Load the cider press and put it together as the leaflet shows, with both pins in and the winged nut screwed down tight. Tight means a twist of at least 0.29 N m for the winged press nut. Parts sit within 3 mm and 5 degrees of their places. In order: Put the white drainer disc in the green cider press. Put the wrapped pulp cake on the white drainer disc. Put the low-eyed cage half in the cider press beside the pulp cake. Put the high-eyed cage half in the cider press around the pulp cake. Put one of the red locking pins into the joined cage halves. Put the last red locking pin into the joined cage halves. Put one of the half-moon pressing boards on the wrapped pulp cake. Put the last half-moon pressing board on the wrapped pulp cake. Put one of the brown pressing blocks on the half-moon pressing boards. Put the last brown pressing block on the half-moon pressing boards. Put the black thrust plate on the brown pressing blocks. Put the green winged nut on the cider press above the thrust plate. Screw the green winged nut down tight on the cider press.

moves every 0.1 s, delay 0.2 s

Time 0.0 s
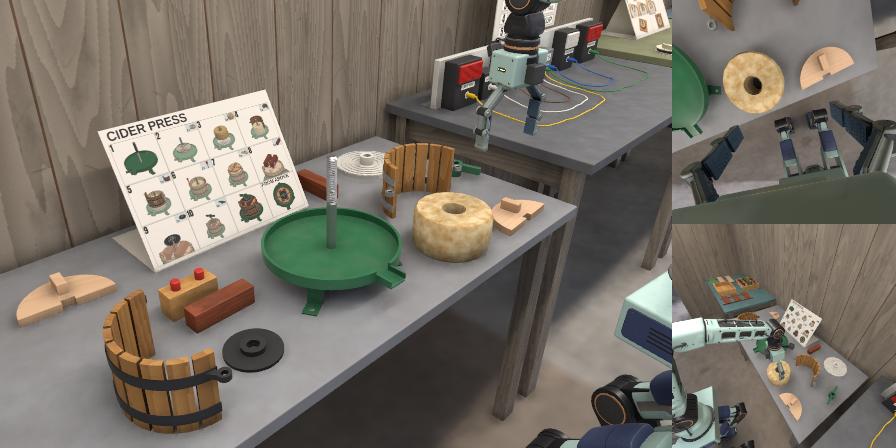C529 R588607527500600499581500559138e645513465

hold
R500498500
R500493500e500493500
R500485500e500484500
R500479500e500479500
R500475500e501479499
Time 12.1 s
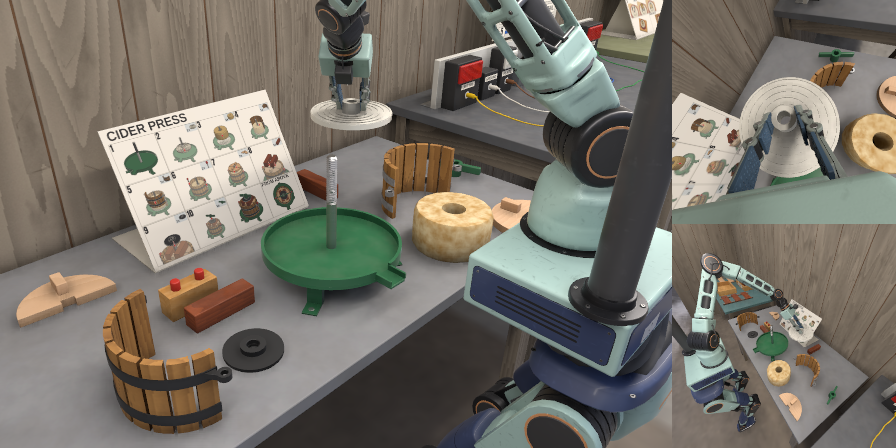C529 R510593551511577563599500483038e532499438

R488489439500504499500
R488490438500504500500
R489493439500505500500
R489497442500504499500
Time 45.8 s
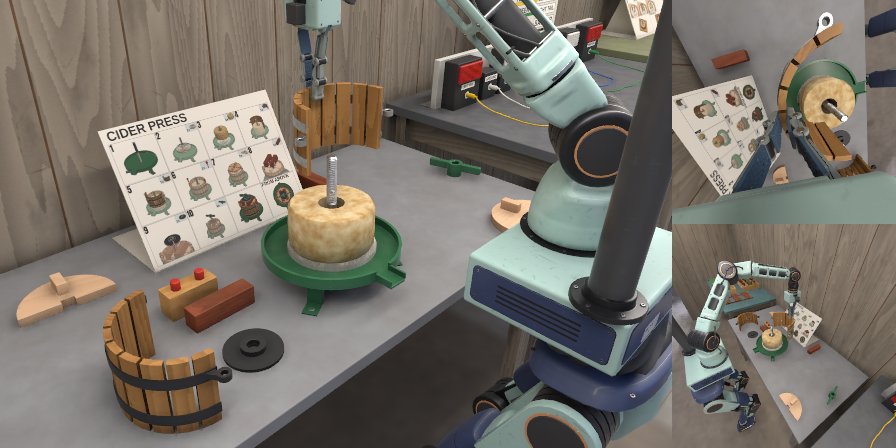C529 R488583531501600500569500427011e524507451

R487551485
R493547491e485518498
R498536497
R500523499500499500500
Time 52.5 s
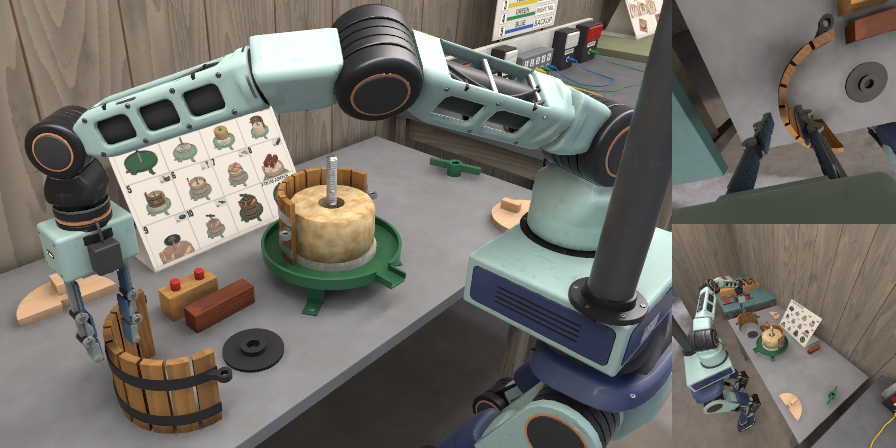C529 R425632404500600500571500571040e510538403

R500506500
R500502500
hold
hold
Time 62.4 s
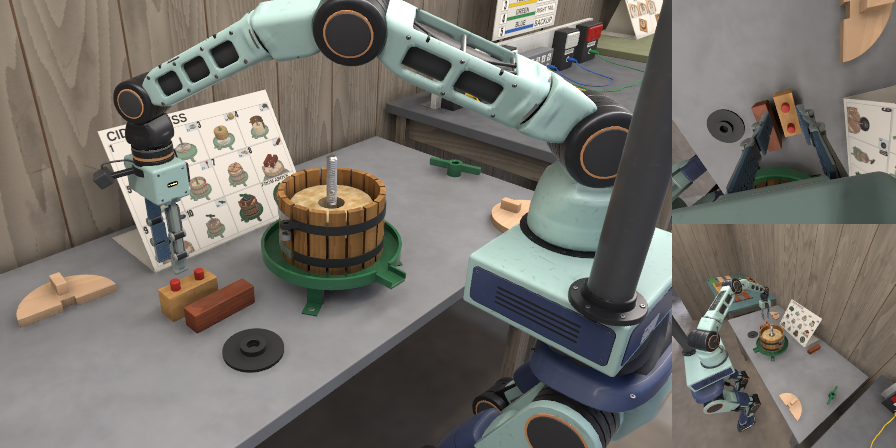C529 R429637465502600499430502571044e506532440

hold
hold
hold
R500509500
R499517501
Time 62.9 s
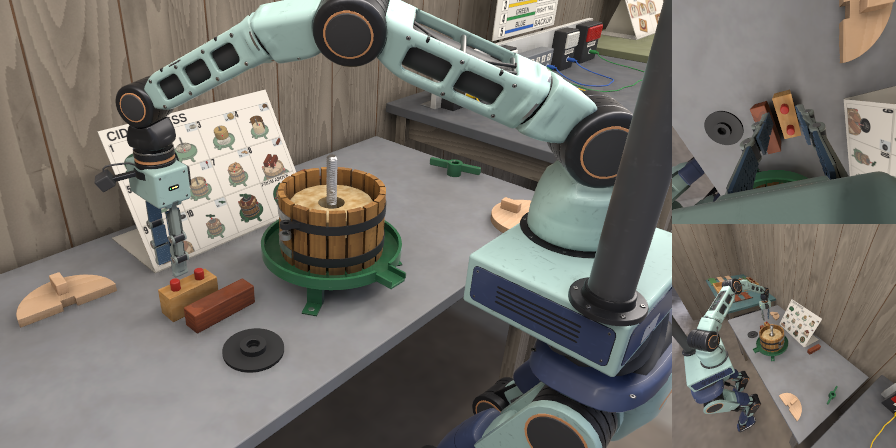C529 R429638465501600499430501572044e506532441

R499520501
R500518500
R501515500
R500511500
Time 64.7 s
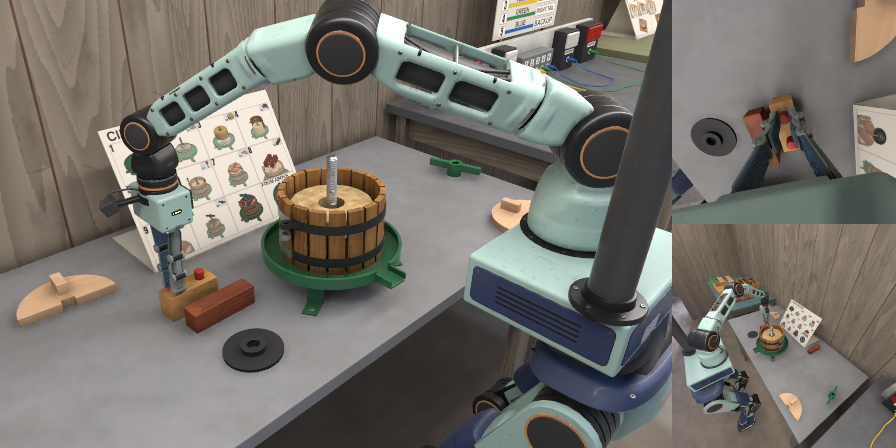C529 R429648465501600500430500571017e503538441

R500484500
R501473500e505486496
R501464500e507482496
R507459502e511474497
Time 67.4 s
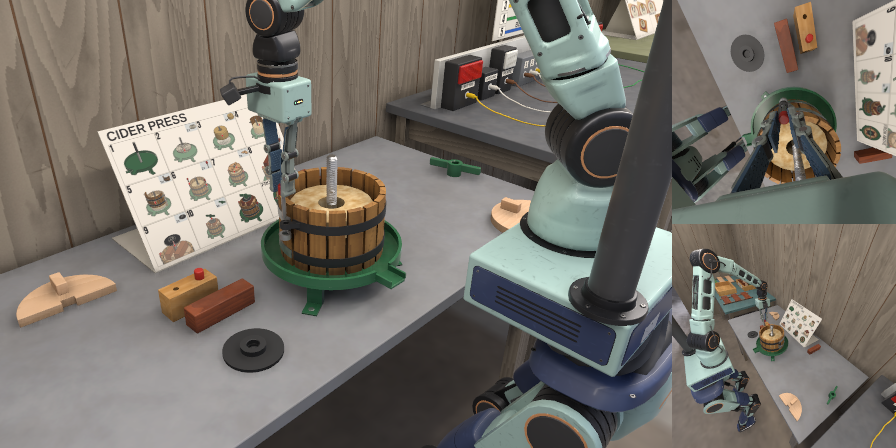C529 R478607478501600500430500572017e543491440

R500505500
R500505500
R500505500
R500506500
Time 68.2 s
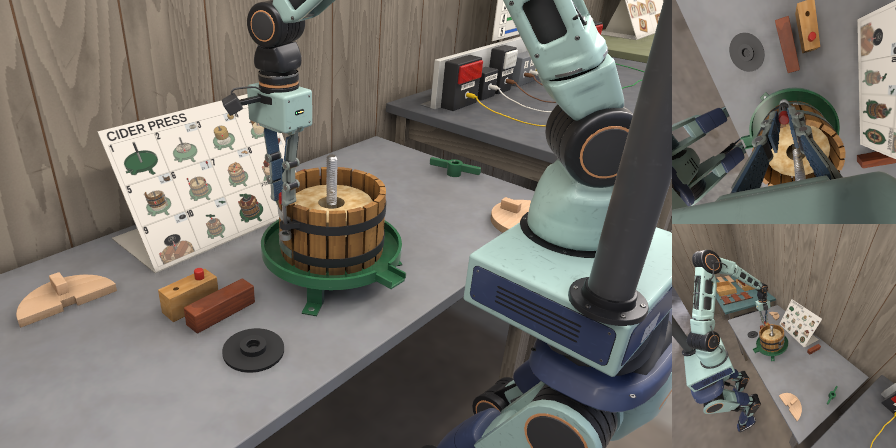C529 R479611478501600499430501571017e541492441

R500505500
R500505500
R500504499
hold
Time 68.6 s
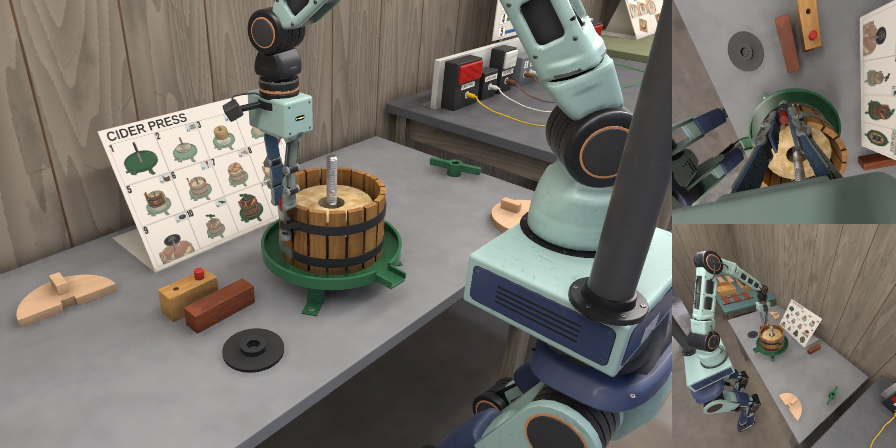C529 R479613478501600499429501571017e540493441

R500500500
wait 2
R500504500
R499512501500501500500
R499515501
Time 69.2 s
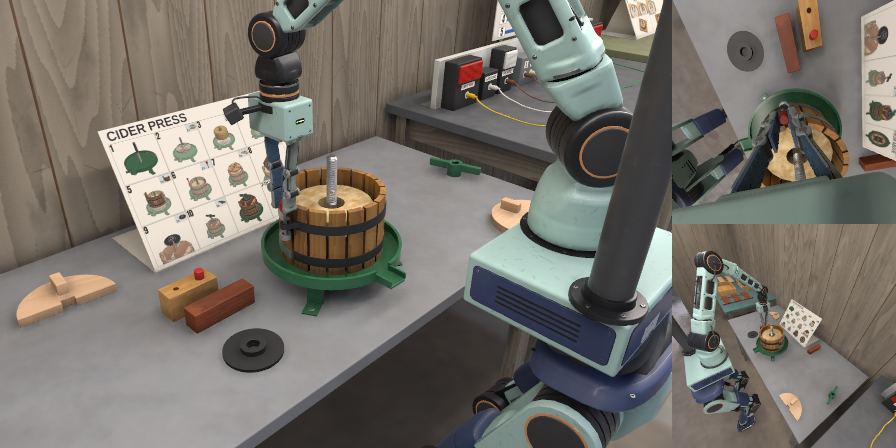C529 R479614478501600499429501571017e540493441

R499512501
R500508501
hold
hold
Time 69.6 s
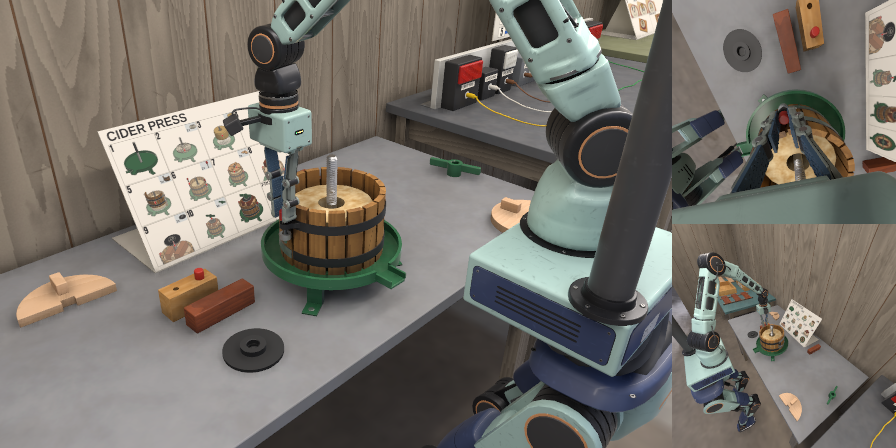C529 R478620478501600499430501572017e537495442

R500500500
hold
hold
R500500500500500500528
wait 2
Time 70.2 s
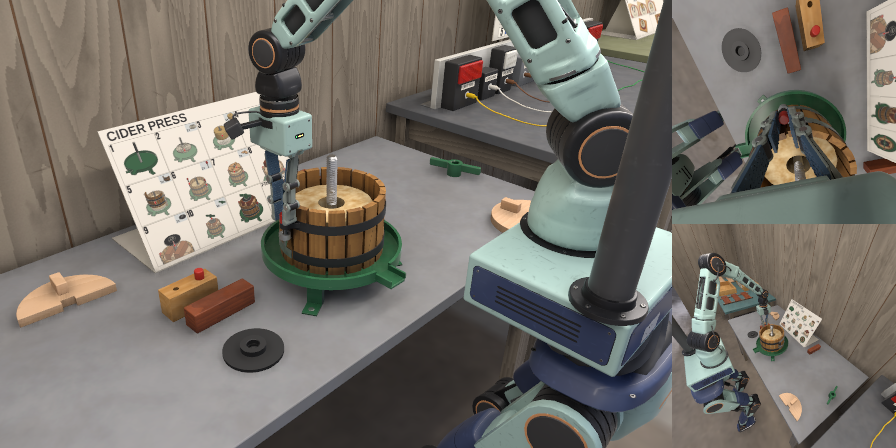C529 R478621478501600499430501572017e536496442

hold
hold
hold
R500496500
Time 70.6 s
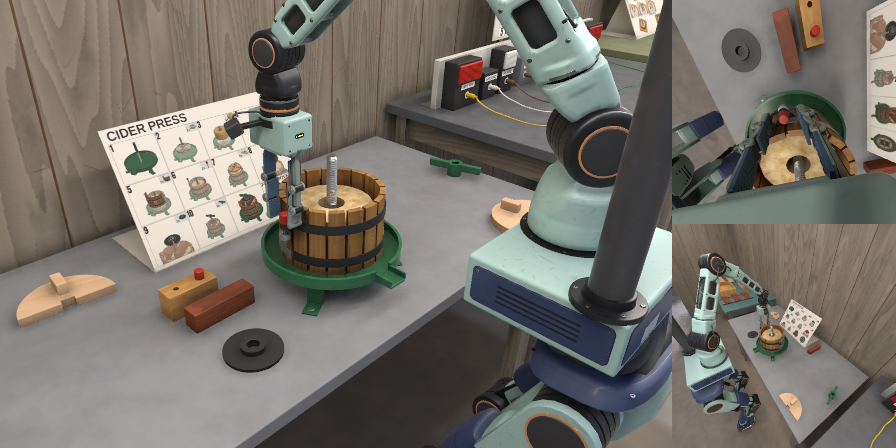C529 R478621478501600499430501572045e536496442

R500488500
R500479500
R500473500
R500474500
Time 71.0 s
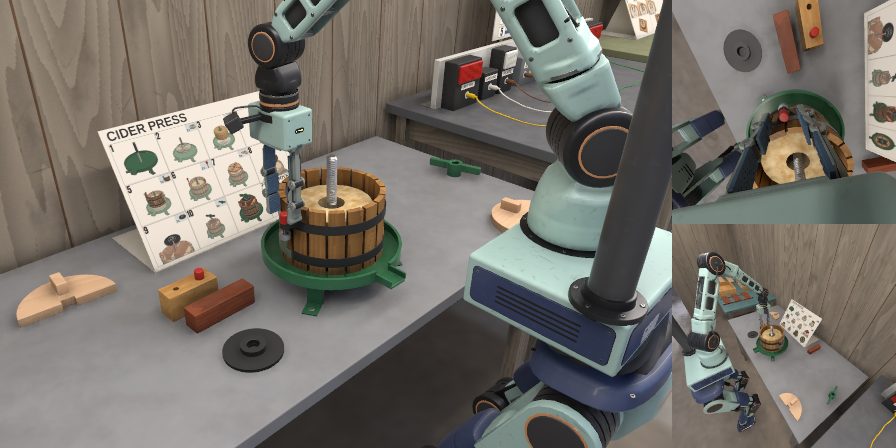C529 R478617478501600499430501571045e537495442

R500481500
R500490500
R500496500
hold
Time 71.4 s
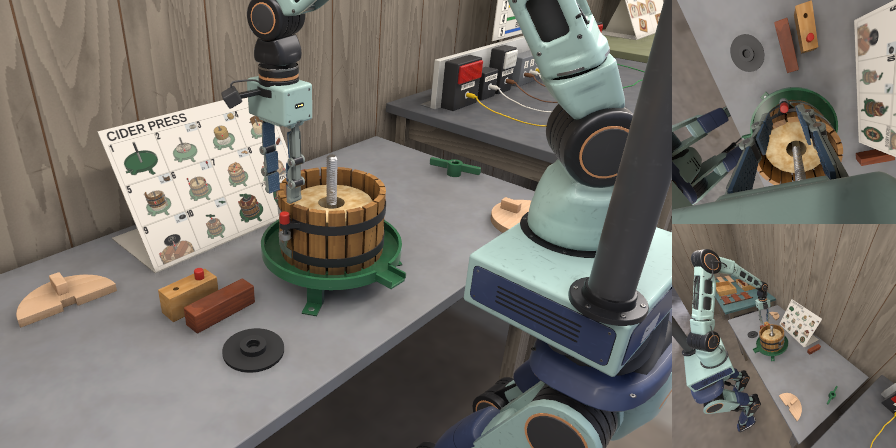C529 R478608478500600499430501572045e543491441

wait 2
B500501500
B501505500
B503511500
B504517500
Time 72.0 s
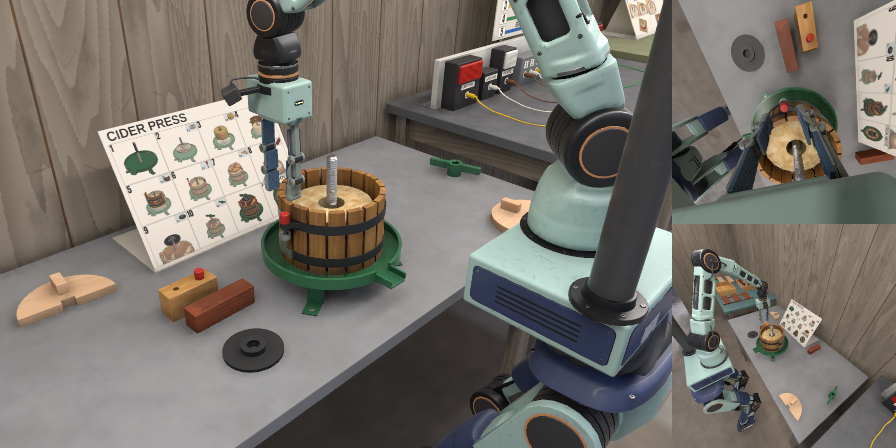C529 R478607478501600499430501572045e543491441

B506521500
B507526500
B507529500
B508533500
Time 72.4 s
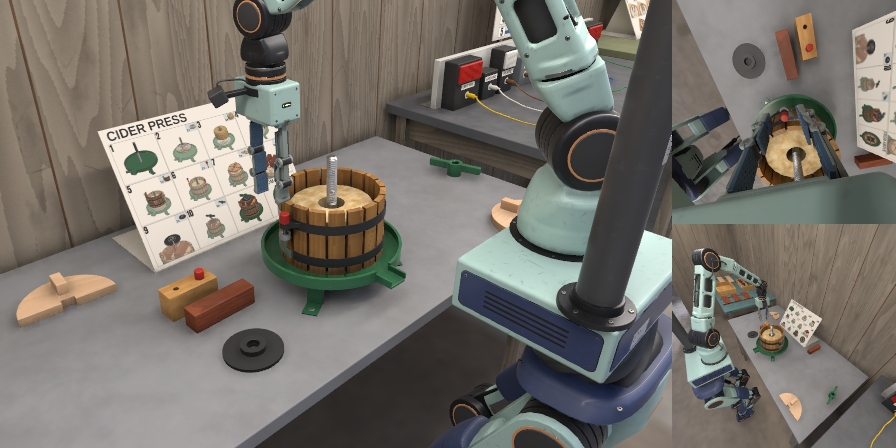C529 R473607474500600499430501572045e537491438

B509535499
B509536499
B509536500
B509535500
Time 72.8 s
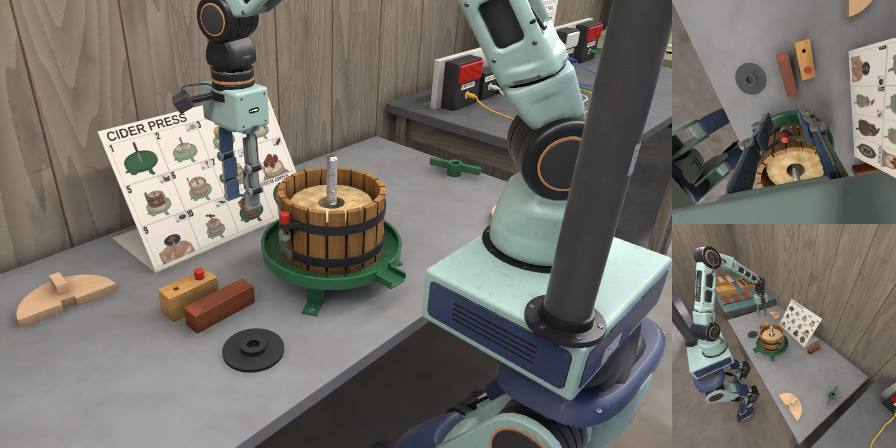C529 R460607467500600499430501572045e525491431

B509534500
B508531500
B507528500
B506524500
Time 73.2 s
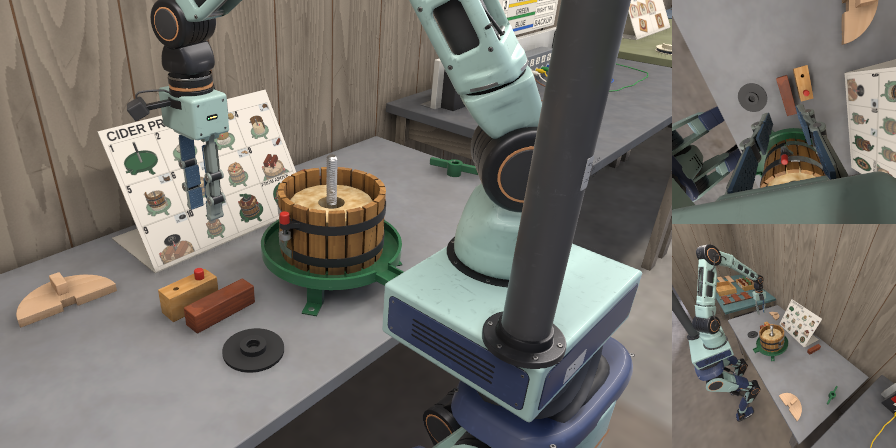C529 R446607459501600499430501572045e511491423

B505520500
B504515500
B502509500
hold
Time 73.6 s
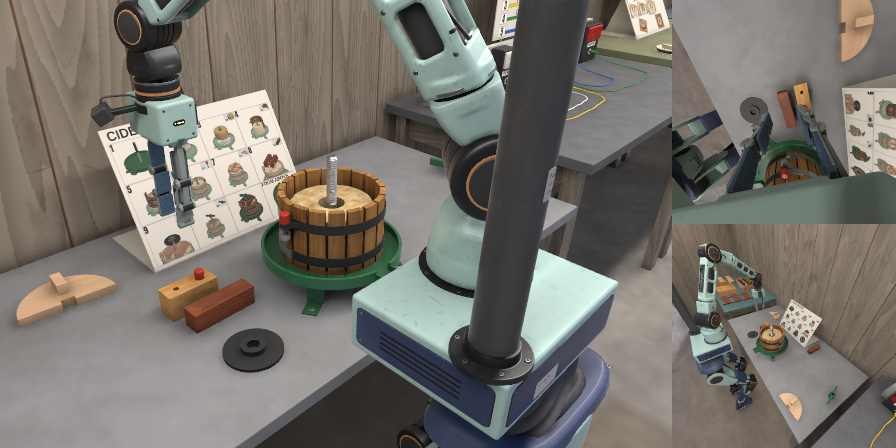C529 R437607454501600499430501572045e501491417

hold
hold
hold
hold
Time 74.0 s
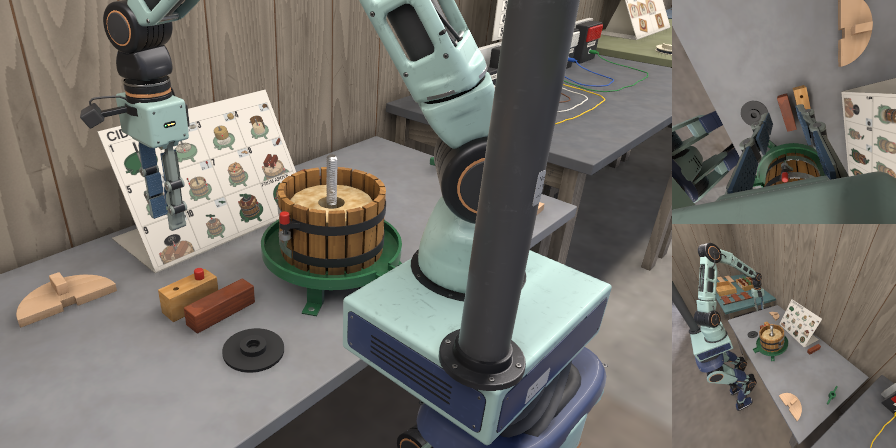C529 R435607453501600499430501572045e499491416

R500494502500505500500
R501489504500512500500
R501492507500521500500
R501500511500530500500
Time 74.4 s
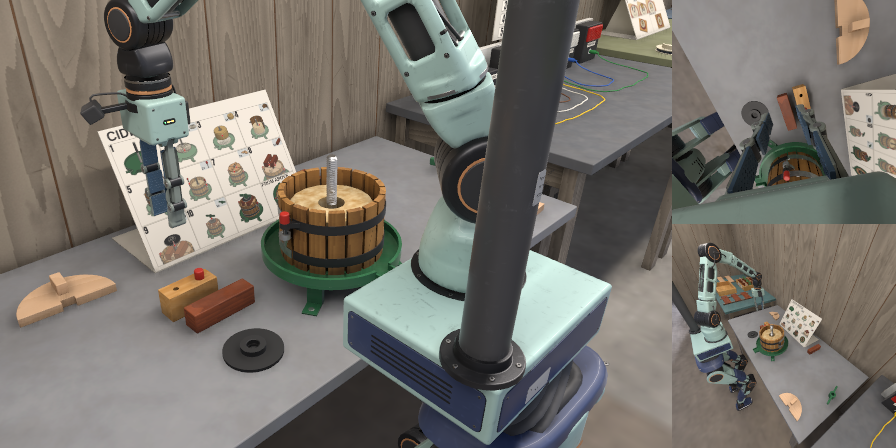C529 R435605453501600499434501575045e500491416

R502507513500536499500
R503510514500539499500
R502513514500541500500
R502516515501541500500e485510495
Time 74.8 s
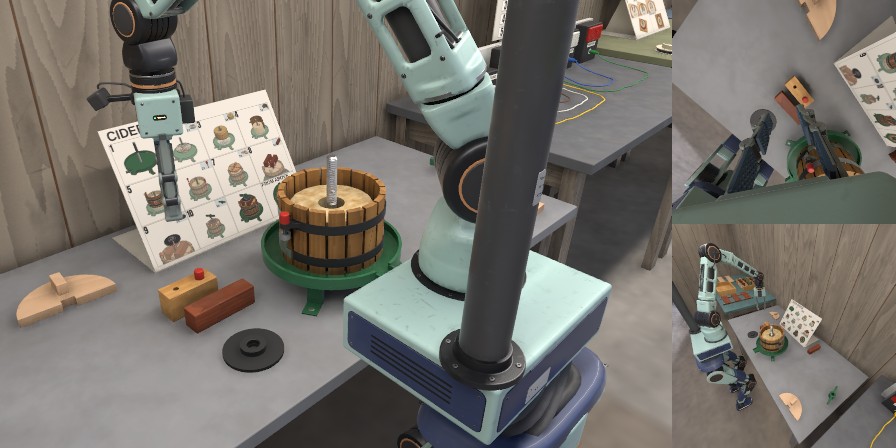C529 R436606458501600499476501597045e498492415

R502519515501541500500e482512495
R502520514500541500500e482513497
R502522515500541500500
R502524515500540500500
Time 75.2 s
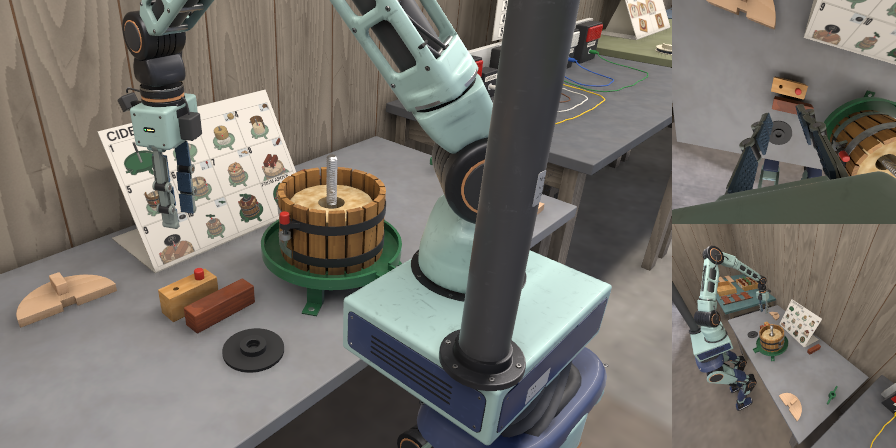C529 R436613464500600499537500593045e492496414

R502528514501540500500
R502530513501538500500
R502531511500532500500
R502530509500525500500
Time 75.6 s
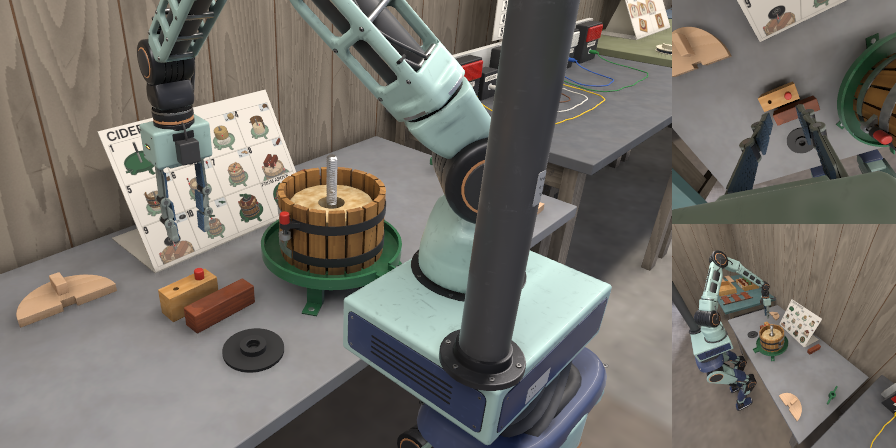C529 R437625471501600499584500555045e483503415

R501525506500515500500e485516502
R500516503500506500500
R500508501
hold
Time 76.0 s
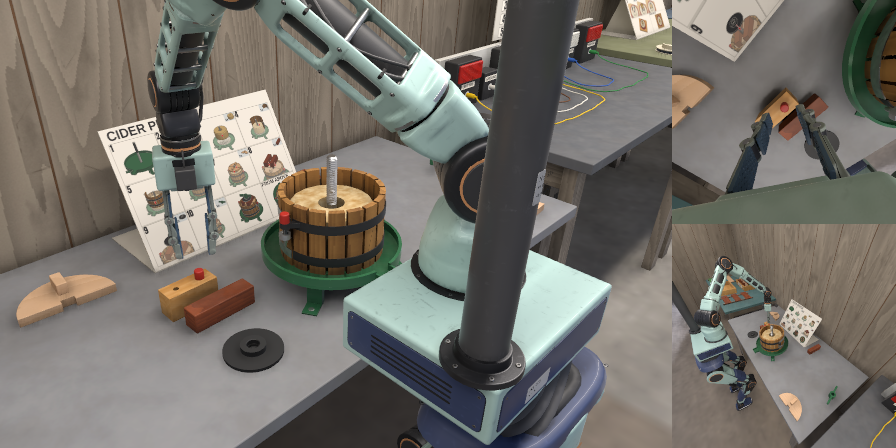C529 R438636474501600499597499526045e475511416

R500500499501500501500
hold
R499500500500500500500
hold
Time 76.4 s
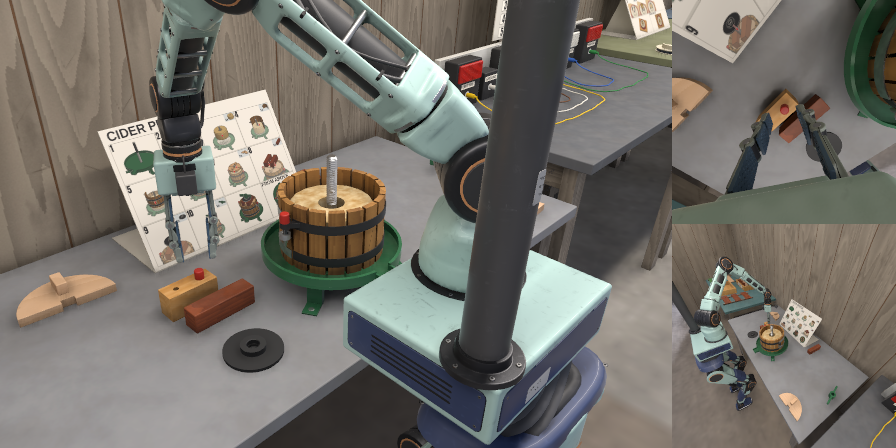C529 R438638474500600500597500525045e474512416

hold
hold
R501508500
R501516501
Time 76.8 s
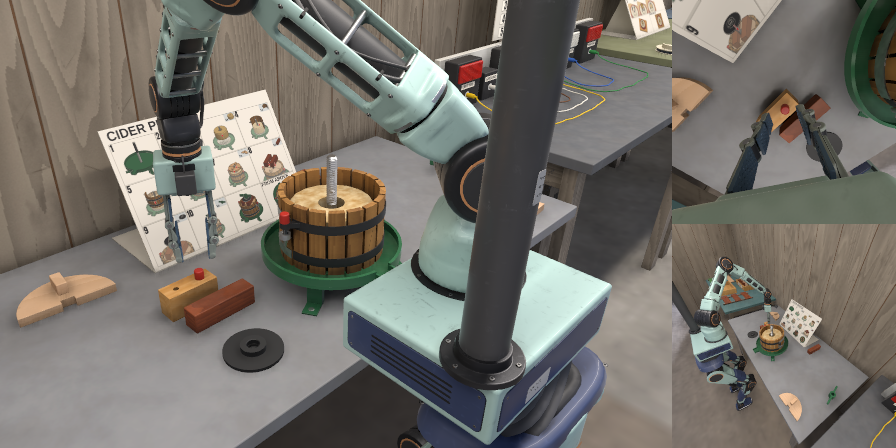C529 R438638474501600499597499525045e474512416

R501519500
R500517500
R501514500
R500510500
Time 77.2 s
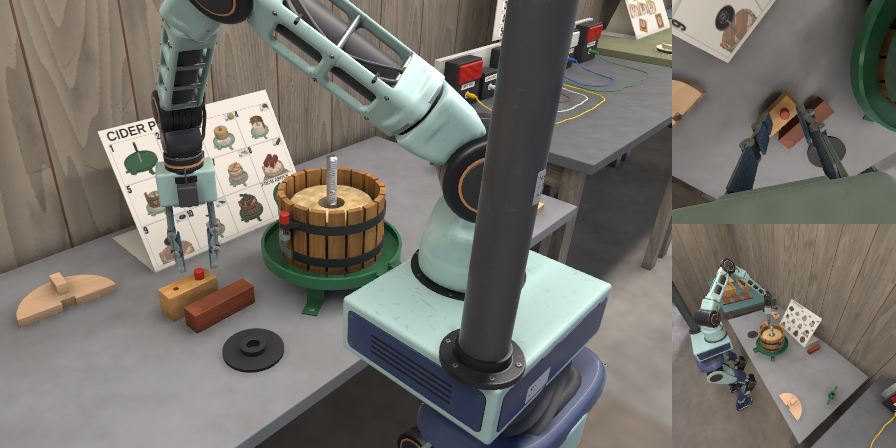C529 R438644474501600499597499525045e472515418

R500506500
hold
hold
hold
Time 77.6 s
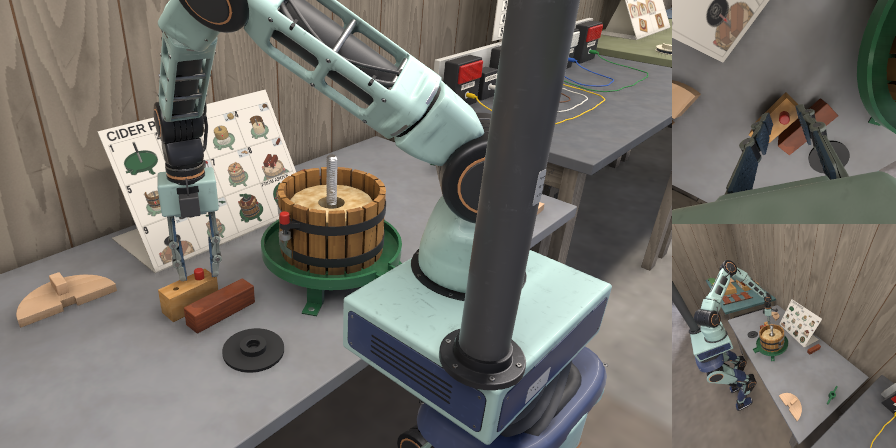C529 R438648474501600500597499525045e471518419

hold
R500500500500500500460
R500500500500500500460
R500500500500500500460
R500500500500500500463
hold
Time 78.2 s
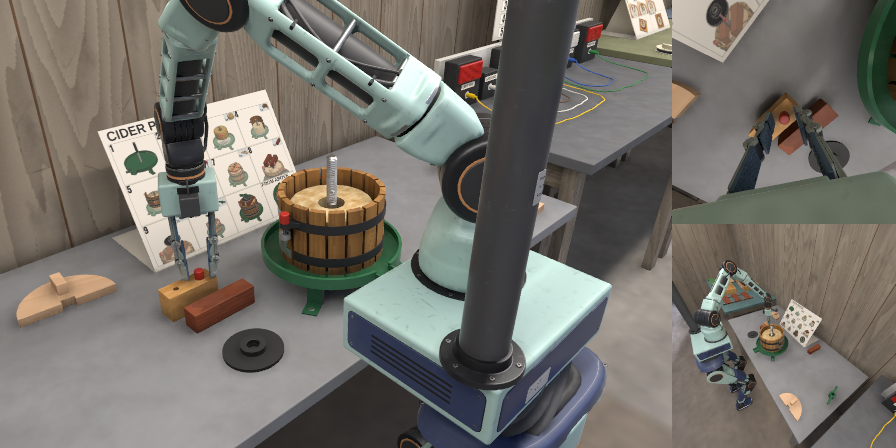C529 R438648474501600500597499525031e471518419

hold
hold
hold
R500494500
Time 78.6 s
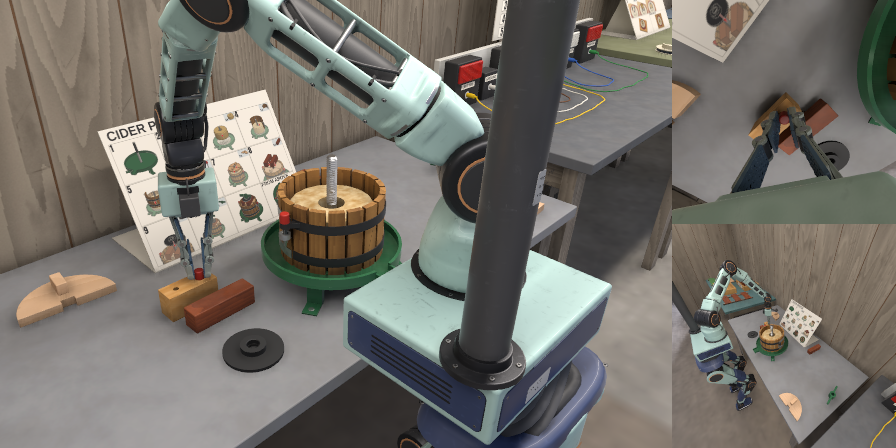C529 R438648474501600500597500525017e471518419

R500485500
R500471500
R501458501e515480488
R505449502500502499500
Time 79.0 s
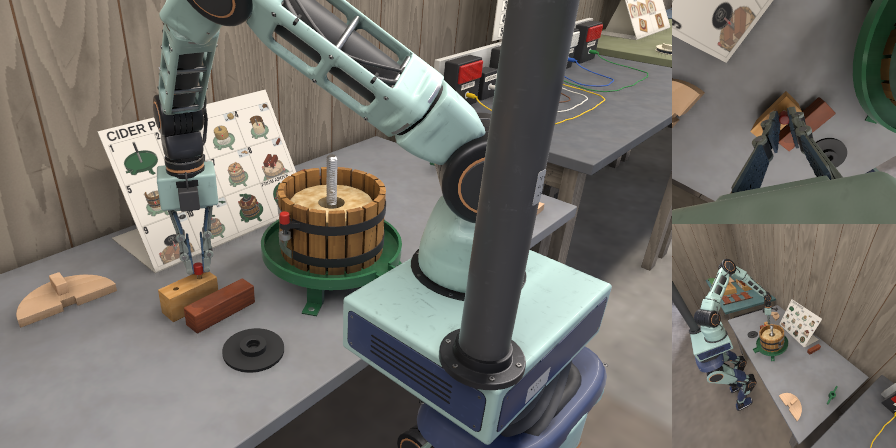C529 R438643474500600500597500525017e472516419

R511444506500504499500
R519444511500507500500
R527445515499509500500
R533449518499512499500e527478499
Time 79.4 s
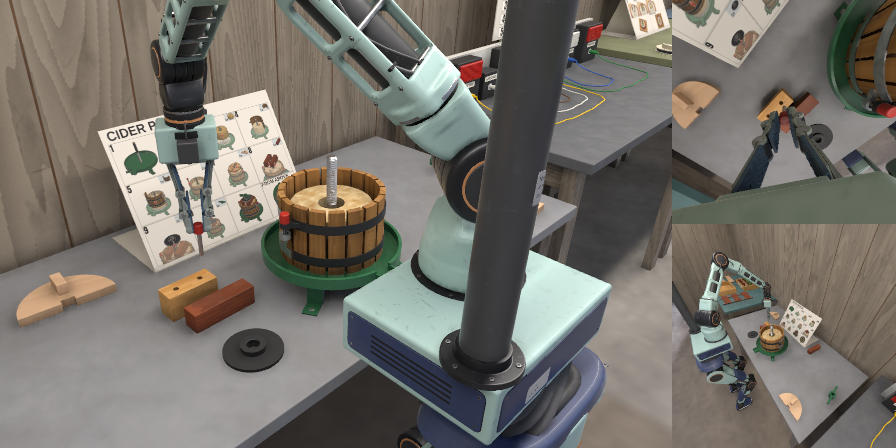C529 R441621476500600500598500521017e480505414

R537454521500514499500e524482499
R540458523500515499500
R543462524500515499500
R546466526500516499500
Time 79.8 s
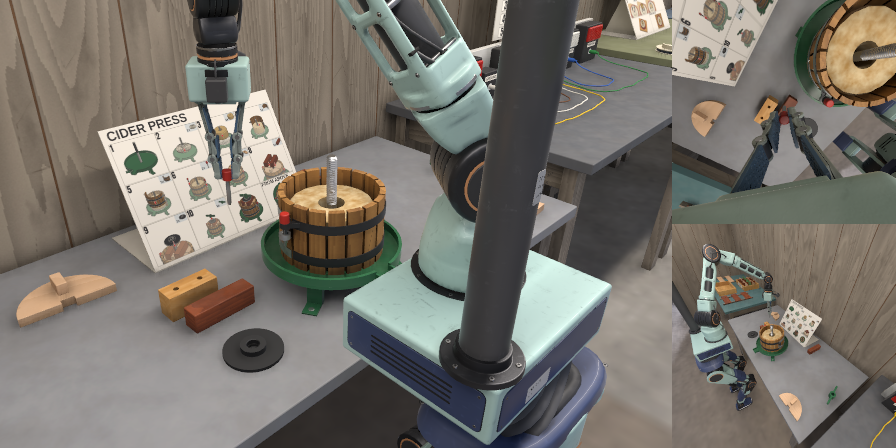C529 R456599484499600500600501502017e494494413

R548470527499518499500
R550474528499519499500
R551479529500519499500e508497510
R552485529500519499500
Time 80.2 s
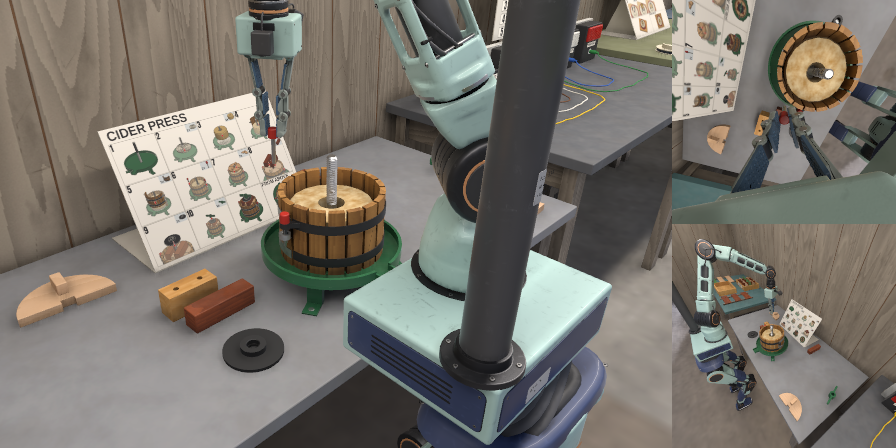C529 R476585495500600499597500477017e504488416

R553491530500519499500
R553501531500519499500
R552512530501519499500
R546525526501517499500
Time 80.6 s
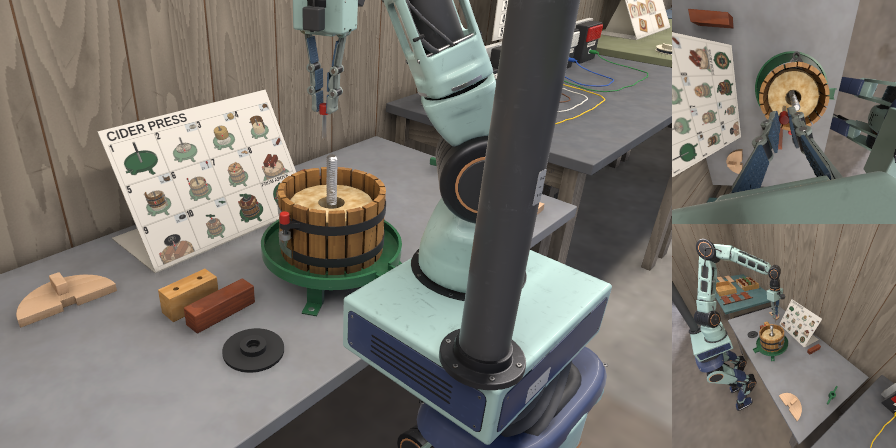C529 R499579507500600498587500450017e507488422

R537538521501514499500e486516530
R526545515501510500500e485517527
R515544509501505500500
R508536504501502499500
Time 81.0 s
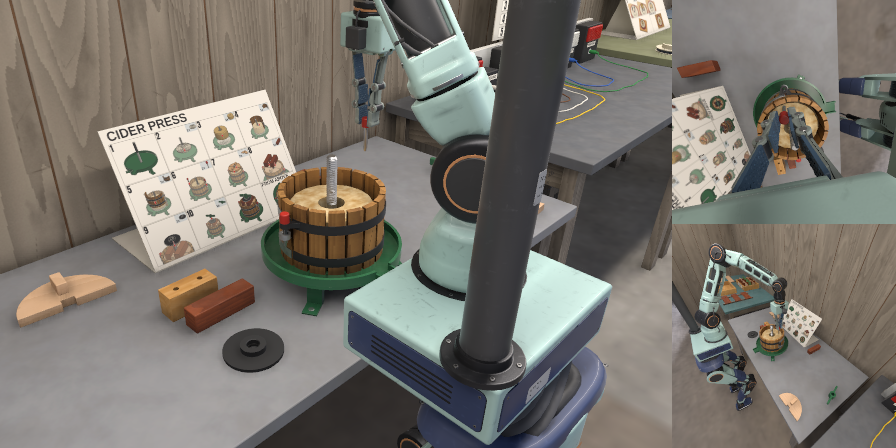C529 R518592518500600498573499431017e504492435

R501525501501501499500
R499514500
R500506500
hold
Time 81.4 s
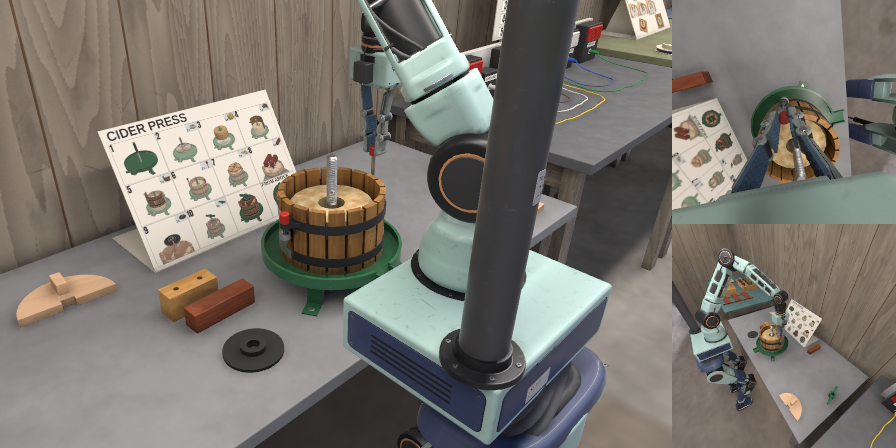C529 R521605519500600499570499428017e500498443

hold
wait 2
R500501500
R500502500500500501500
R500504500
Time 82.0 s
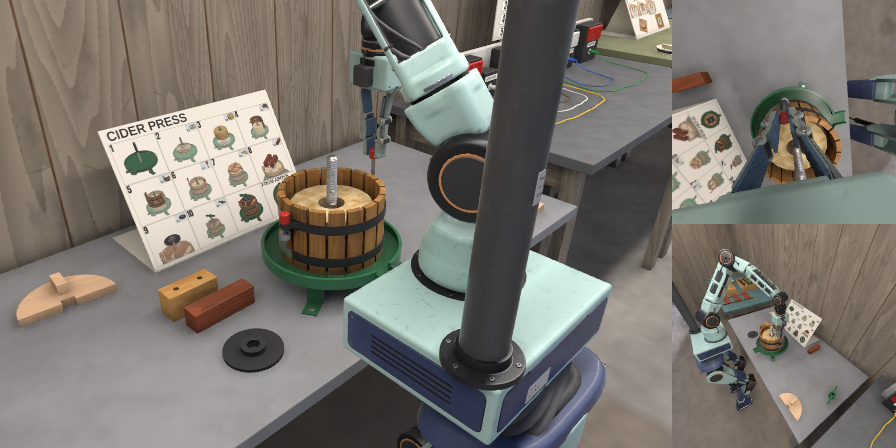C529 R521606519500600499570499429017e499498443

R500505500
R500505500
R500505500
R500505500
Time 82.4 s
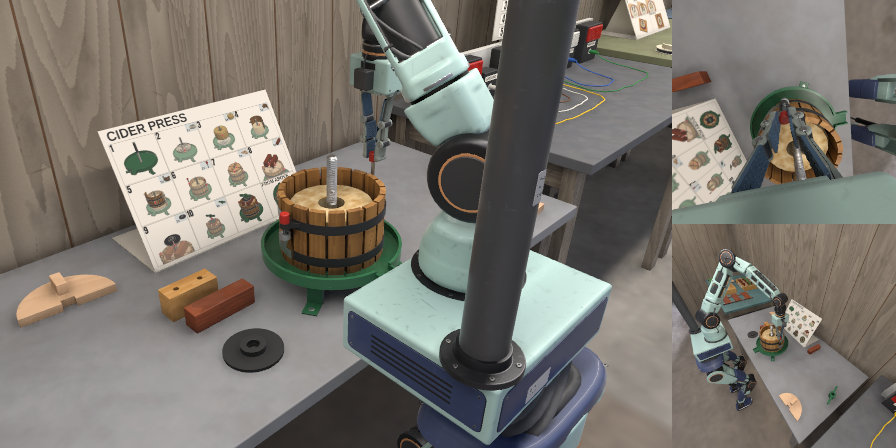C529 R521608519499600499570500429017e499499444

R500505500
R500506500
R500506500
R500505500
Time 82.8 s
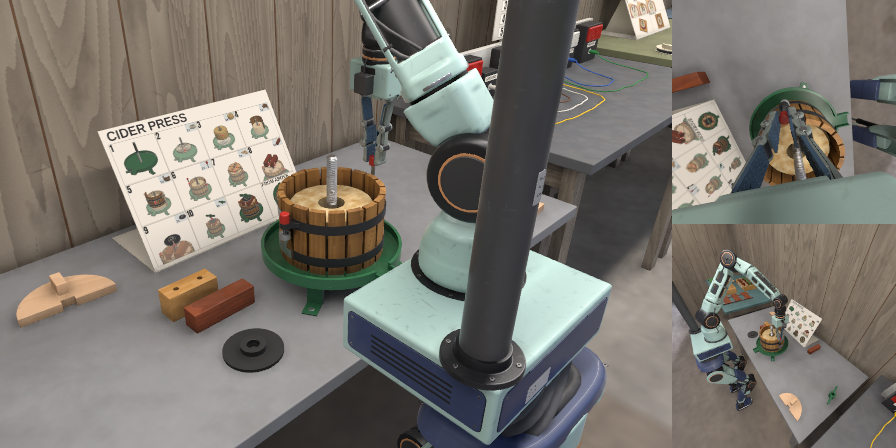C529 R521610519500600499570500429017e499499445

R500505499
R500505499
R500505500
R500504500
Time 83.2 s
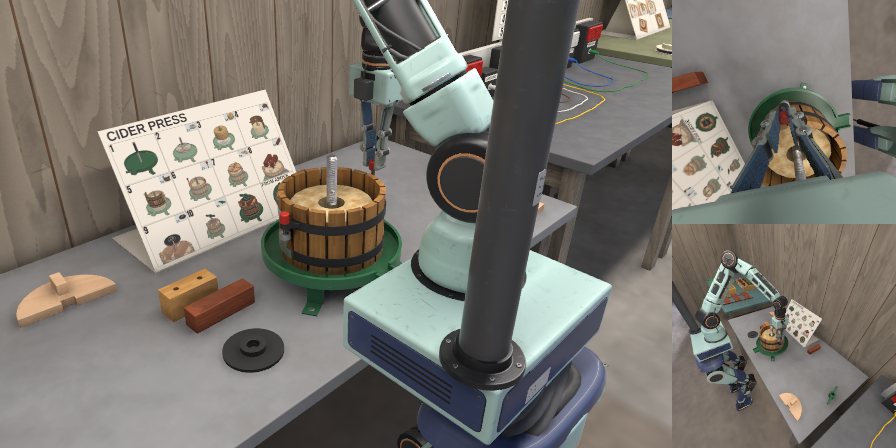C529 R521613519500600499570500429017e499500446

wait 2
R499500500
hold
R499504500
R500512500
